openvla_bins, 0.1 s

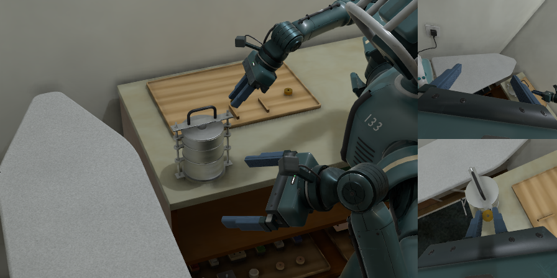R 67 -101 1770, -58 70 41, -15 -59 79, 23. L 54 84 1128, -80 7 59, 33 -77 54, 110. Base. Camera 1199, -2 -80 -60

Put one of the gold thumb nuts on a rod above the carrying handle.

126 128 128 129 127 129 0 128 128 128 128 128 128 255 128 128 128
